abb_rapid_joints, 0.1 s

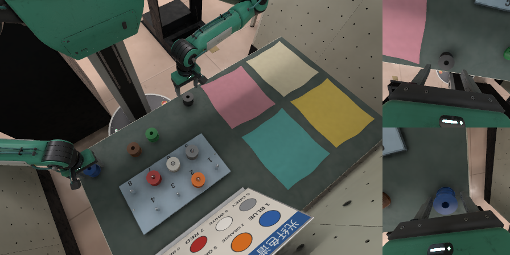R joints 18 62 -57 124 47 -78 57, 356 -303 823, 1 0 -100, 0 -100 0, 72. L joints 36 54 -76 140 46 -92 81, 296 201 898, 1 0 -100, 0 -100 0, 78. Torso joints 745. Base. Camera 739 -59 1610, -36 22 -91, 56 83 -2
T_ROB_R: MoveAbsJ [17.8,62.3,-56.5,124.4,46.7,-78.4,56.7], vmax, fine, tool0;
T_ROB_R: g_MoveTo 71.5;
T_ROB_L: MoveAbsJ [35.9,54.4,-76.5,140.1,46.0,-92.4,81.2], vmax, fine, tool0;
T_ROB_L: g_MoveTo 78.2;
Set_torso [744.5];
Set_base [0.0,0.0,0.0];

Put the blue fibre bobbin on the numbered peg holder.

T_ROB_R: g_MoveTo 67.5;
Set_base [0.2,-0.1,0.0];
